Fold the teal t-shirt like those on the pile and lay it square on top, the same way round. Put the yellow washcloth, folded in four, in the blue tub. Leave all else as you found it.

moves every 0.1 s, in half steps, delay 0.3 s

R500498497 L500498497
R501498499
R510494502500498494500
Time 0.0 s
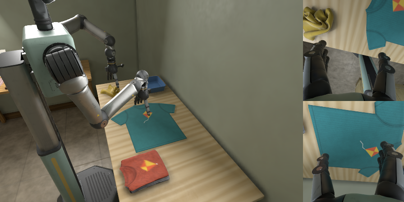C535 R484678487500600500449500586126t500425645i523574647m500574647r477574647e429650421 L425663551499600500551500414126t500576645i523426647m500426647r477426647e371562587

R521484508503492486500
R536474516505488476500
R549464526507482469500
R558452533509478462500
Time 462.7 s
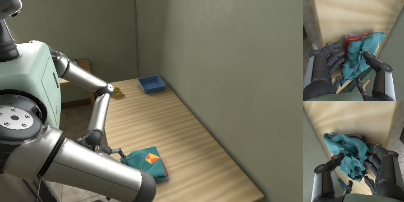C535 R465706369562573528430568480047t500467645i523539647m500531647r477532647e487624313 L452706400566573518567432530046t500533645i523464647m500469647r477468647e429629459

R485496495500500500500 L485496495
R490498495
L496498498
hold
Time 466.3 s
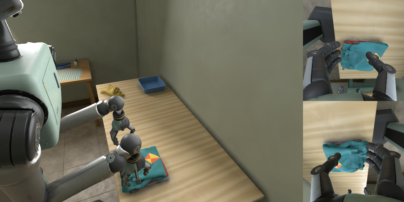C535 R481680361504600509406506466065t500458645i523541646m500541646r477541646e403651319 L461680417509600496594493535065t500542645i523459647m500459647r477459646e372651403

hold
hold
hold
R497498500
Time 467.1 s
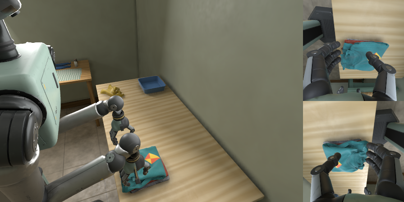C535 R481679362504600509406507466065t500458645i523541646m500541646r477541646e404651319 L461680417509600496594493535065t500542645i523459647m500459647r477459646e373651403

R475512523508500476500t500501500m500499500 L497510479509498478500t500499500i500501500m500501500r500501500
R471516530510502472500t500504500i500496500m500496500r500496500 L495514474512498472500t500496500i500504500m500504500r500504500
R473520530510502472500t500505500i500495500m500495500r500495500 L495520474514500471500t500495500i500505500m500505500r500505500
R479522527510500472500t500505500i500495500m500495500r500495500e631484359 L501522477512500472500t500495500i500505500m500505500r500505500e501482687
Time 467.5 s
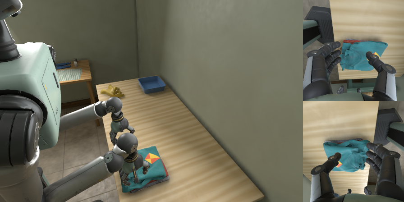C535 R480681364511599511407514467062t500460645i523540646m500540646r477540646e402651308 L461681415515599499593486535062t500540645i523460647m500461647r477460646e366651410

R485522525509500478500t500505500i500495500m500495500r500495500e660472390 L506520480508500476500t500495500i500505500m500505500r500505500
R490520515508500485500t500505500i500495500m500495500r500495500e653462430 L505518487505500482500t500495500i500505500m500505500r500505500
R491516508508500488500t500505500i500495500m500495500r500495500e639458464 L500516489502500485500t500495500i500505500m500505500r500505500e577456622
R488514508508498488500t500505500i500495500m500495500r500495500e641452490 L496514487502500487500t500495500i500505500m500505500r500505500e597450601
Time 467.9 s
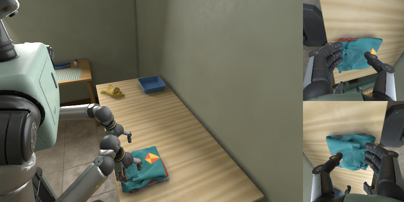C535 R474685370533593516412536469054t500464645i523535646m500535647r477535646e429647279 L460685410535593510587464533053t500536645i523465647m500465647r477465647e366647449

R491516502505500487500t500505500i500495500m500495500r500495500 L493514493505500487500t500495500i500505500m500505500r500505500e611440588
R491516502505500490500t500505500i500495500m500495500r500495500 L496516496503500489500t500498500i500501500m500501500r500501500e620440568
R499518499505500490500t500505499i500498500m500498500r500498500 L499520501503500489500t500494499i500503500m500503500r500503500e621436546
R499520496503502489500t500502500i500499500m500499500r500499500e600444555 L496520501503500489500t500498500i500502500r500502500e618440524
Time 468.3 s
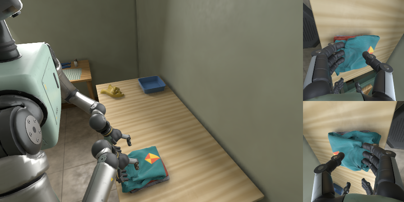C535 R473688373542588520417547471043t500469645i523529646m500530647r477529647e461636276 L461688408545588513583453532043t500531645i523470647m500471647r477470647e389635474

R499520496505502487500t500504499i500498500m500498500r500498500e581454564 L496518501505500487500t500496499e609448503
R497522497505500487500t500501500e571454579 L497520500506500486500t500499500e608450487
R499530496505500482500t500503500e564452602 L497530503508498482500t500499500i500501500m500501500e618450462
R502534496505502479500t500500501 L500534506508498479500t500494499i500503499m500503499r500503499
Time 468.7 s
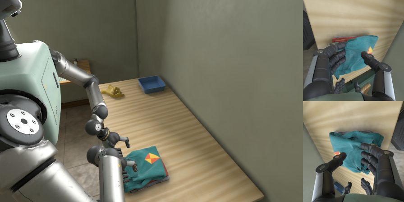C535 R472692372550584522421555473036t500473645i523526646m500526647r477526646e484624288 L460692408553583515578445531036t500527645i523473647m500474647r477473647e415622480

R503530497505502482500t500502500i500499500m500499500r500499500 L501530504506500483500t500499500i500502500m500502500r500502500
R499522499505502487500t500499500 L500520500505500490500t500496499i500503500m500503500r500503500
L497508500t500502500i500501500m500500501r500501500
L497502500501500499500
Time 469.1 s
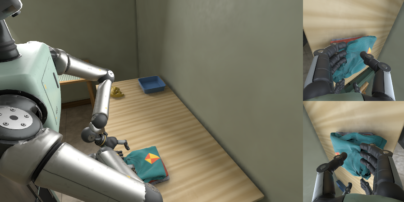C535 R473699372561575526429566476032t500475645i523524646m500525646r477524646e494616308 L461698409564574520569433528031t500524644i523475646m500475646r477475646e438613469

Lt500502501
hold
Rt500501500
Lm500500499
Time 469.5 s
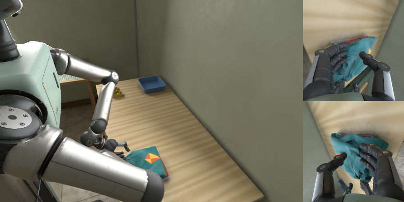C535 R473701372565572526432570478032t500474645i523524646m500524646r477524646e494616311 L461700409567572521566430527031t500525644i523477646m500476647r477477646e440613467

R499504499 L499502499
R497508500 L497508497
R499514501 L499512496
R499518501 L502516496501498499500
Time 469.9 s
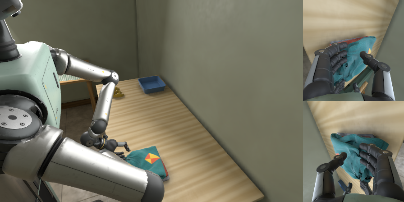C535 R473701372564572526432569478032t500474645i523524646m500524646r477524646e494616312 L461701409566572521567430527032t500526645i523477646m500476647r477477646e440613467

R499516501500500497500 L503516494
R497514500 L500512494
R500508500501500499500 L500506497r500499501
R504504502 L504504499500500497500m500500501
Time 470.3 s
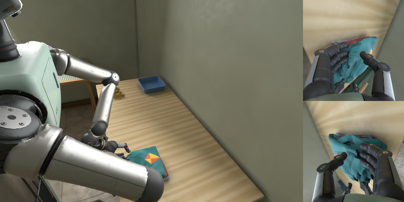C535 R473704372565572526432570478031t500475645i523524646m500524646r477524646e494616316 L461704408567571522566430527032t500526645i523477646m500476646r477477646e441615464

R513504505500500497500i500502501m500502501 L510504502
R520504506502500496500i500503501 L517502506503500497500r500498501
R522504507m500503501 L518500508r500497501
R522502507i500504501 L518500508
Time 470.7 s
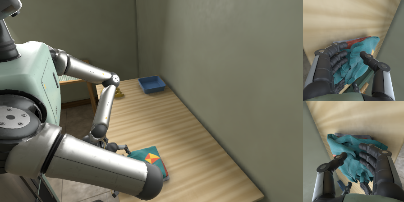C535 R473705372565571527433571478030t500475645i523522646m500522646r477523646e494616318 L462705408568570522565429527031t500526645i523477646m500476646r477478646e443614462

R520502506m500504501 L517500506m500499500r500497501
R517500506i500504501r500501500 L515498505r500497501
R515500505i500504501m500504501 L513496505r500496501
R511500503i500504501 L510498505m500499500
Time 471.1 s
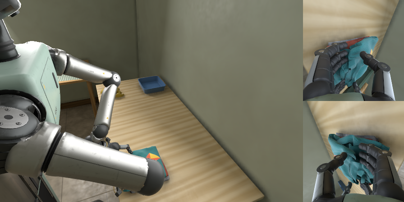C535 R477705374566570527433571478030t500475645i523522646m500522646r477523646e496613320 L465705409568570523565428526031t500526645i523477646m500477647r477477646e444612462

R507500502
hold
Ri500503501
hold
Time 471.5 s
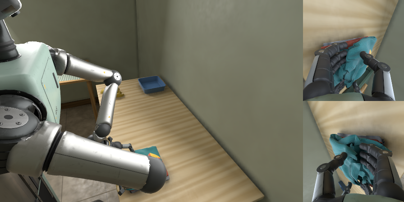C535 R479705374566570527433571478032t500475645i523524647m500524647r477524646e496612320 L468705410568570523565428526032t500526645i523477646m500476647r477476647e445611462

hold
R503500500i500502501 L503496500
R504498502 L503494500499500499500r500499500
R504496502 L504494499
R504496502i500501500m500501500 L504494499
R503496503 L503494497
